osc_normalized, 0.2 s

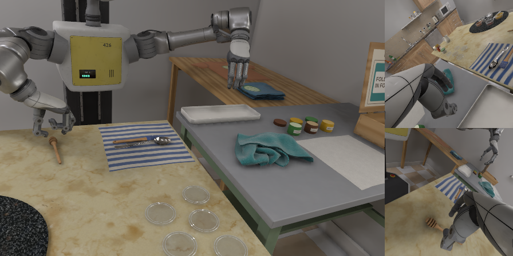R 592 -228 811, 0 0 -100, -5 100 0, 19, tips 16 26 122, 17 76 124, 7 47 80, -11 43 71. L 640 344 964, 0 0 -100, -90 44 -1, 39, tips 14 -23 134, 25 -78 136, 6 -78 135, -11 -80 131. Base. Camera 1417 -284 1245, -76 48 -44, 48 87 13

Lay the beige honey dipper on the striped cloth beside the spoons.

[-0.027, -0.022, -0.167, 0.000, 0.000, 0.000, 0.77, 0.008, 0.038, 0.000, 0.006, -0.037, 0.000, 0.000, 0.000, 0.000, 0.000, 0.000, 0.000, -0.001, 0.002, 0.000, 0.000, 0.000, 0.000, 0.24, 0.000, 0.000, 0.000, 0.000, 0.000, 0.000, 0.000, 0.000, 0.000, 0.000, 0.000, 0.000, 0.000, 0.000, 0.000]
